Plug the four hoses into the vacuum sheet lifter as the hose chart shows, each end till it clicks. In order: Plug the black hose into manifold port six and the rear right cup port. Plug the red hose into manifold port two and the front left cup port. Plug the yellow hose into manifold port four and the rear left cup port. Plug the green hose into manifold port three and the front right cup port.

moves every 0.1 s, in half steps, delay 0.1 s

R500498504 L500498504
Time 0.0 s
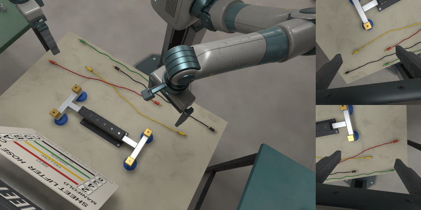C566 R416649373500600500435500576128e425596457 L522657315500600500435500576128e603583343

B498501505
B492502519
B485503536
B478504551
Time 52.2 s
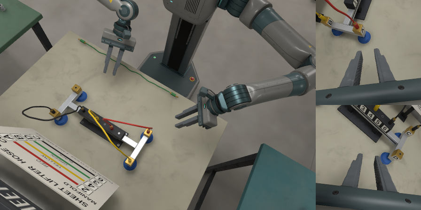C566 R465693371472581448405469503028e419620454 L540693317448585493509513599028e656634350

R424522617560460513500 L468522604488518442500e367432467
R416524615558460514500 L457524597489518444500e340430470
R413526615558460514500 L452526593490518445500e326432478
R416530615558460514500 L458528592490518445500
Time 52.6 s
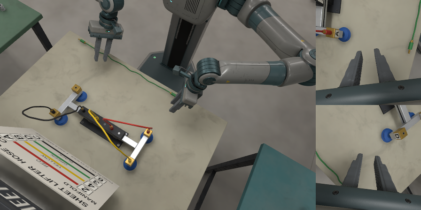C566 R453697389475592471411466469028e413616468 L535697334477597491523515596028e638623345

R423532618561460514500 L465532595487518445500
R430540619561458514500 L477540596487518445500
R437548619562458516500e491510512 L491548600487518445500
R447558620559458515500e496516498 L510558600489518444500
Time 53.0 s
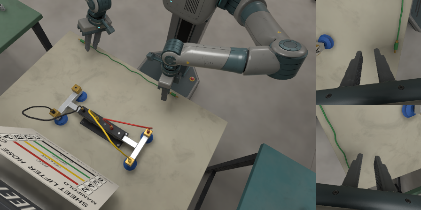C566 R439703408471596496425475439028e409617476 L529703350508599485537511592028e608614344

R459566617559460515500e500520481 L524564600490518445500
R470564603553464514500 L532562590491516451500
R480554585543470513500 L532552574492514460500
R489536558530478510500 L525536552495508473500
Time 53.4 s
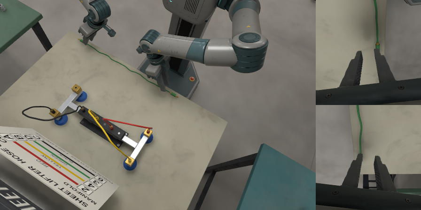C566 R431715428460590520445494417028e409621475 L532714367537590476550503587028e576616349

R495520534518488506500 L516520530497504483500
L508508514499502494500
R501500506
hold
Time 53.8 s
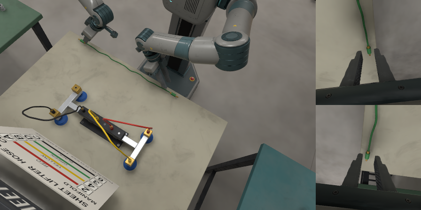C566 R430718433457587525449500414028e409622473 L534717371543586474552500586028e570618351

R503498501
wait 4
R504498500 L504500500
R506498499 L506502499
hold
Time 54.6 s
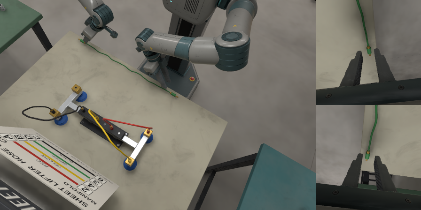C566 R430718433457587525449500414028e409623473 L534717371543586474552500586028e570618351

L504500500
hold
hold
R493508507 L513510494e503502498
R482520513 L523522488e512508493
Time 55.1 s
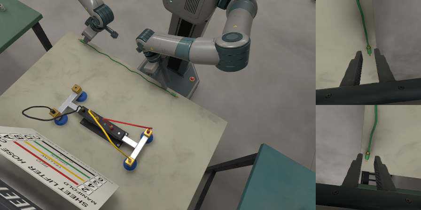C566 R431718432457587525449500414028e409623473 L534717370543587474552500586028e570618350

R469536522 L538540479e524522483
R460546527 L547550473
R462550526e479548534 L545554474
R469548522500502500500e479558531 L537552480
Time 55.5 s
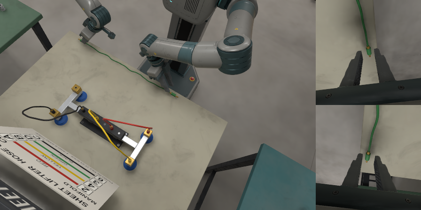C566 R425724436457587525449500414028e406628478 L540724367543586474552500586028e575622347

R482540516e487552517 L526540489
R489528509 L515528493
R496514505 L508516497
hold
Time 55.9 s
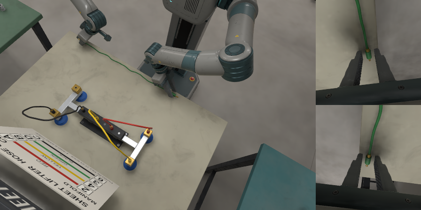C566 R421731438458587526448500414028e404634481 L544731365543586474552500586028e576626346

R501502502
R501502502500500500472 L503500501500500500472
hold
hold
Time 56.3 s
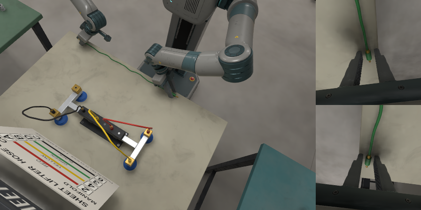C566 R422731438458587526448500414013e404634481 L544731365543587474552500586027e576626346

hold
hold
hold
hold
R504476500 L499476503
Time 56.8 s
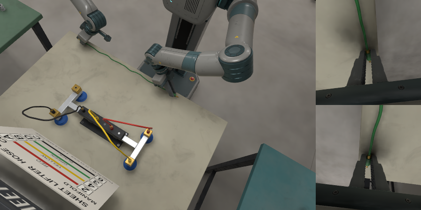C566 R421731438457587525448500414012e404634481 L544731365543586474552500586012e576626346

R505450497498500501500 L493448504499498503500
R498412485491506496500 L478414502497492511500
R488388477481512493500 L464394499497486521500
R475378466472518489500 L449388494495480529500e542426511
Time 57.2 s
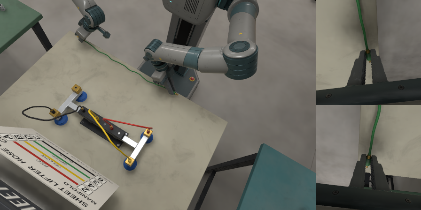C566 R421723436459588524447498415012e404631483 L542722365541588474550502587012e578622346

R464380461468520487500 L442390489493476535500e545432512
R459388457464522484500 L434398484493474537500e543438513
R457394454464522484500 L434404480492474540500e545446512
R458402451463522485500 L429412476493474542500
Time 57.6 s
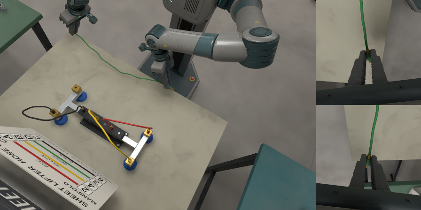C566 R414701429470595509435487425012e403623501 L530703362524594475533516593012e587607349

R457410446463522485500 L427422470493474542500
R459424441463522485500e502492534 L421436464493474542500
R458436436463522485500 L417448457492474540500
R458450432464522487500 L412460449492474540500
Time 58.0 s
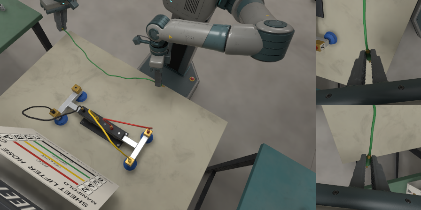C566 R408689421478597494426480436012e403622507 L519692357507596474516525595012e591603350

R457460430464522487500 L409470444493474542500
R458470427464522487500 L406478438493474542500e491514494
R458474425464522487500 L405486434491474543500e484518493
R457478423464522487500 L404488432490474541500e478522495
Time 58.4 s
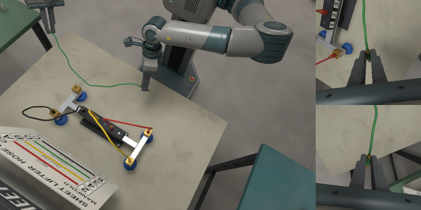C566 R399682407485596475416475453012e403624509 L501687346488594469492530595012e591604350

R459480422463520485500 L404490432490474541500e474528492
R462482420463520485500 L407492433491474543500e474532492
R469484416463522485500 L410492434491474543500e476534491
R484488409463522485500 L420496435491474543500e478538490
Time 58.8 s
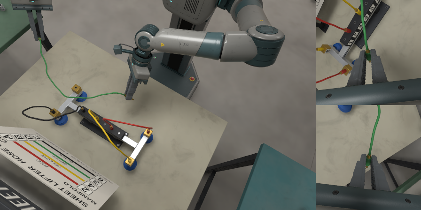C566 R393680395489591460409474467012e402626508 L487686336474589462473531591012e587607349

R497492403463522485500 L430500435491474543500e481542488
R515500399463522485500 L441504438491474543500e484544486
R535506396461522486500 L448508443493474542500e489548486
R559516402461524486500 L458510451492476540500
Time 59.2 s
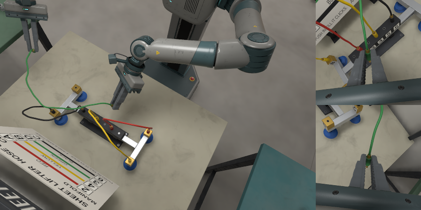C566 R392679379491582443404478484012e402629503 L475686325460579453452526584012e585613347

R583524414460524485500 L466514460492476540500
R604530429462522484500e497530469 L476514468491476539500
R620536440463520485500 L481516477491476539500
R627538447464518484500 L484514482493476537500
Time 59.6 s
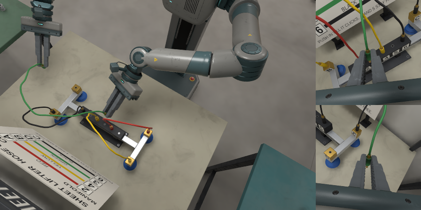C566 R405684365488569428401485502012e401633498 L468688318452567444436517575012e584621345

R626538453466518486500 L487516482493478537500
R608540462467518485500 L488518484492480533500
R587540470471516487500 L493522488494482528500
R555536482475512490500 L496522493497486521500
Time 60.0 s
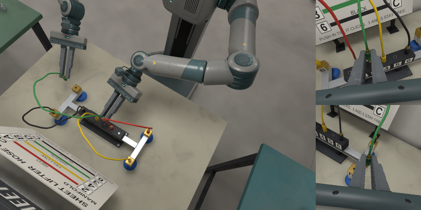C566 R424691357484556418401494515012e401642491 L466691315447554434425506565012e583632343

R532530492481508493500 L497518499498490515500e487536498
R515518498 L501510502
R507508500
hold
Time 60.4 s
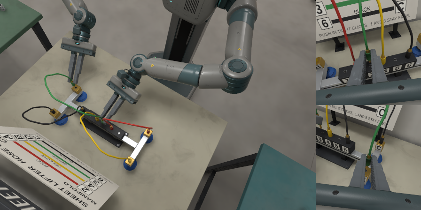C566 R429696355483548414402500520012e401654488 L465694314447549431421500561012e581638342

L504500500
hold
hold
hold
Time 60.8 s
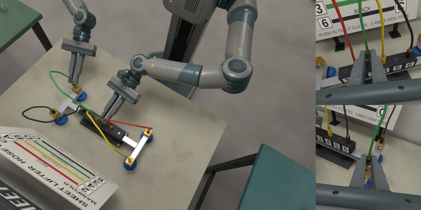C566 R429696355483548414402500520012e401654488 L465695314447549431421500561012e581638342

hold
hold
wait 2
R504500502 L503502501
R504504502 L503508501
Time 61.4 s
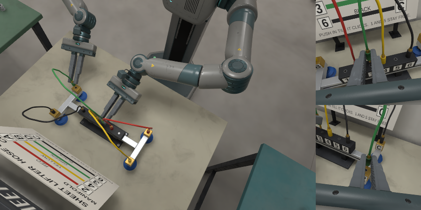C566 R429696355483548414402500520012e401654488 L465695314447549431421500561012e581638342

R506510501 L503516501
R506516501 L501520502
R504520500 L501522502
R503522501e501510494 L503520501
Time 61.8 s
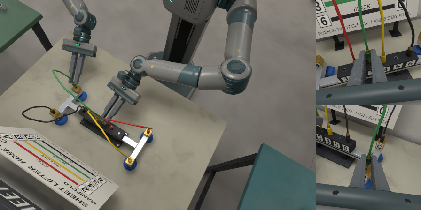C566 R430698356482548414402500520012e401656488 L465698314447549431421500561012e581641342

R503522501 L504522502
R503524501 L504526502
R503530501504502500500 L504532502503500498500e496516500
R503538501 L503538501e494512501
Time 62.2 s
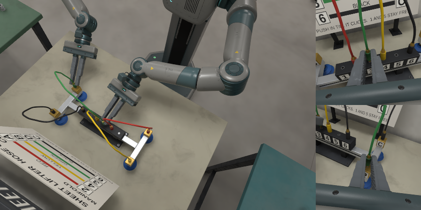C566 R430701356482547413402500520012e401657488 L465700314447548430421500561012e580643342

R503534501 L503534501e494510501
R503538501508500497500 L503538501507500496500
R503538501 L503538501
hold
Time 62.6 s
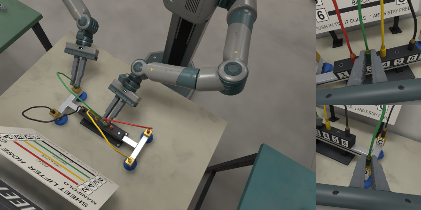C566 R430703356481547414402499521012e402659487 L465703314446547430421500561012e580644342

R503518501505498497500 L503518501504500495500
R503504501502500499500 L503504501502500496500
R503500501 L503502501
R503500501502500499500 L503502501502500499500
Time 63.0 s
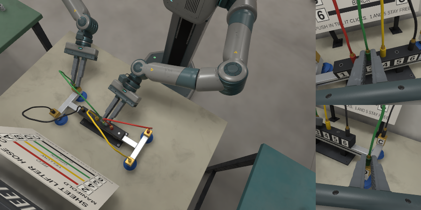C566 R430703356482547413402500521012e402659487 L465703314446547430421500561012e580645342

hold
hold
hold
hold
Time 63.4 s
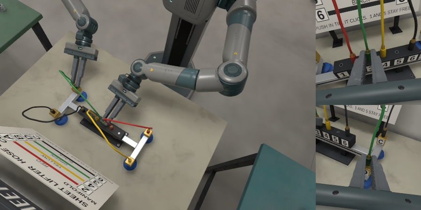C566 R430703356482547414402500521012e402659488 L465703314447548430421500561012e580644342

hold
hold
hold
hold
